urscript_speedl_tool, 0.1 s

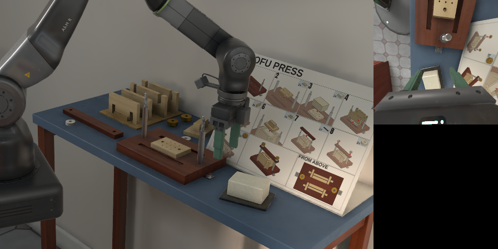R 135 598 1293, -1 100 1, 51 0 86, 70. Camera 698, 3 39 92, 100 -7 0

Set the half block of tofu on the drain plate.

speedl(in_tool([-0.196, -0.055, 0.031, 0.05, -0.02, -0.23]), a=5)
rq_move(92)
